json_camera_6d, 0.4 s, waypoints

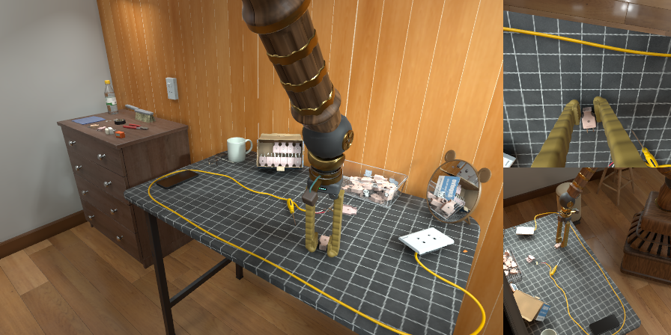R 181 197 789, 10 82 56, -91 -15 38, 28. Camera 520, -2 -92 -40
{"arm": {"position": [0.181, 0.197, 0.789], "rotation": [-0.401, 0.549, -0.733, -0.910, -0.152, 0.385], "gripper": 0.028}}

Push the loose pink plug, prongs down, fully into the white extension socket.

{"arm": {"position": [0.181, 0.197, 0.789], "rotation": [-0.401, 0.550, -0.733, -0.910, -0.153, 0.384], "gripper": 0.000}}
